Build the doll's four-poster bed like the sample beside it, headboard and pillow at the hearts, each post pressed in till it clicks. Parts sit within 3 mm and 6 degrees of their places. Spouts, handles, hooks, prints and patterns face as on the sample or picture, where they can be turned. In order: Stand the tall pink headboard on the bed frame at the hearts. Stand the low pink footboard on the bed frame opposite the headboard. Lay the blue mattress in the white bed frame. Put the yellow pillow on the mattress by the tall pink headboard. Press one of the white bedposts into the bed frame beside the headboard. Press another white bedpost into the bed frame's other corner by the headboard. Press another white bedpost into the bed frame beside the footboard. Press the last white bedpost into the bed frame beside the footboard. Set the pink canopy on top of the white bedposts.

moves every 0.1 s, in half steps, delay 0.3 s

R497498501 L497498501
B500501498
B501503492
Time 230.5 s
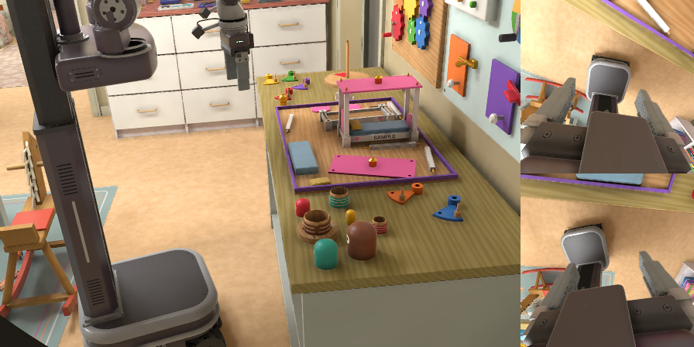C527 R482604589499600500531500405094e453483587 L477607672500600500531500405094e437493674

B502505485
B502508477
B503511469
B504514461
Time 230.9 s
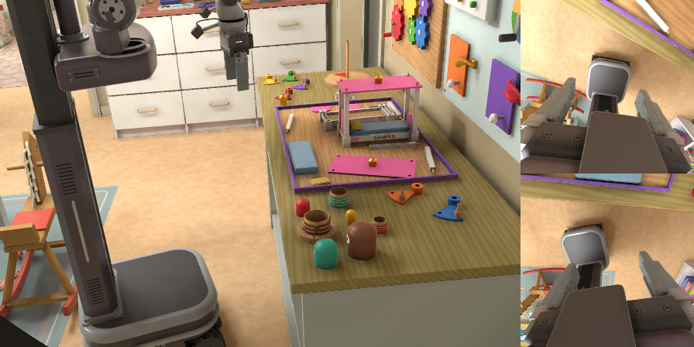C527 R481604588499600500529500404094e452483587 L478607671500600500528500404094e438493674

R497498501 B505516454
B506518448
B507520442
B507522436
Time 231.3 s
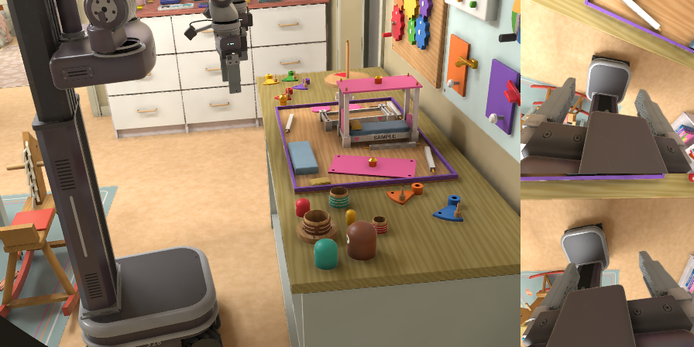C527 R476604584499600500518500402094e448484585 L483607667500600500518500402094e443493674

B508523430
B509525426
B509526423
B509527421
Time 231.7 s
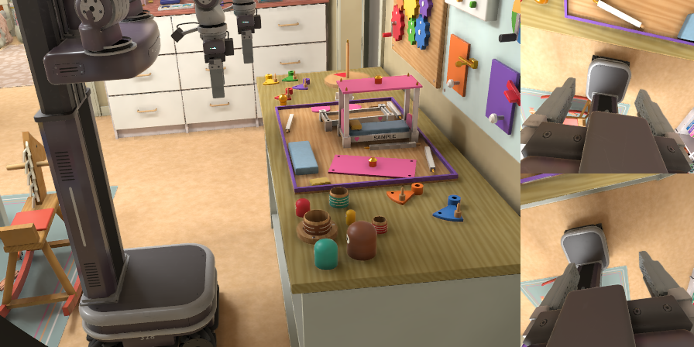C527 R467604577499600500499500400094e440484584 L489607658500600500499500400094e452493672

B510528417
B510529415
B510529415
B510529415
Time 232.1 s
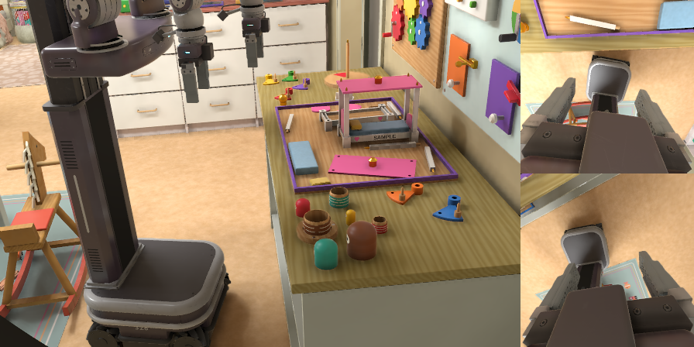C527 R455604572499600501476500403094e429484585 L495607645500600500476500403094e461493667

B510529416
B510528418
B510527420
B509526422
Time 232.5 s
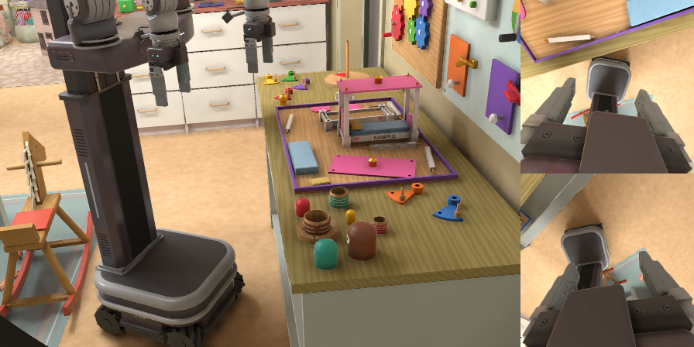C527 R442604569500600501455500411094e421484587 L497607632500600500455500411094e468493662

B508525426
B508524430
B508522436
B507521441
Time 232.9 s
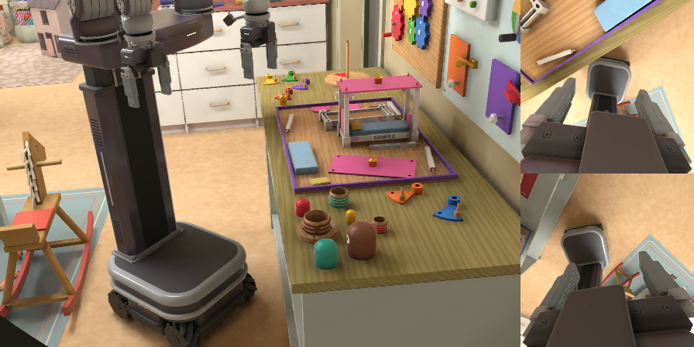C527 R426604570500600501433500426094e410484594 L496607616500600501433500426094e477493651

B506518447
B505516453
B504514460
B503512467
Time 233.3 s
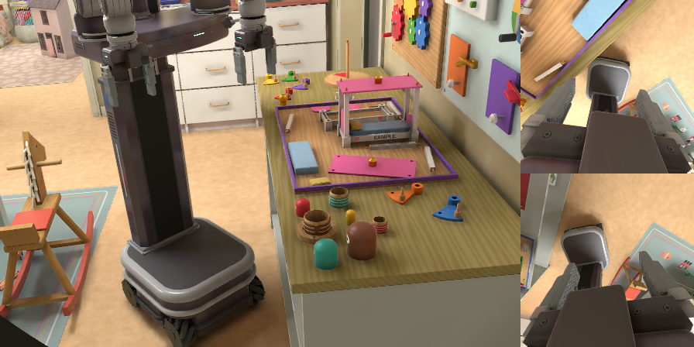C527 R417604573500600501422500437094e406484598 L494607607500600501422500437094e480493645

B502508475
B502505483
B501503491
hold
